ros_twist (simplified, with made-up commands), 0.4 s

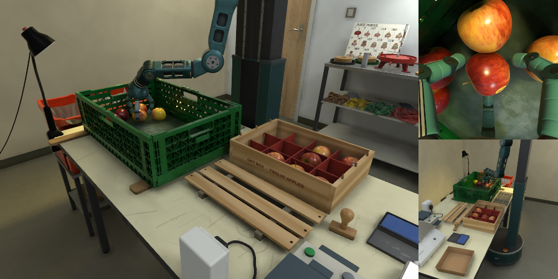R 348 -315 66, -2 -17 -99, -40 91 -15, 75, tips 0 -46 152, 40 23 152, -40 23 152. Base. Camera 893 797 532, -59 -67 -45, -75 67 0

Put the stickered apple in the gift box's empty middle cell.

twist: {linear: {x: 0.000, y: 0.000, z: 0.000}, angular: {x: 0.00, y: 0.00, z: 0.00}}
gripper: {position: 0.066}
thumb: {thumb_x: 0.000, thumb_y: 0.011, thumb_z: 0.000}
index: {index_x: -0.010, index_y: -0.006, index_z: 0.000}
middle: {middle_x: 0.011, middle_y: -0.006, middle_z: 0.000}
cmd_vel: {linear: {x: 0.000, y: 0.000}, angular: {z: 0.000}}
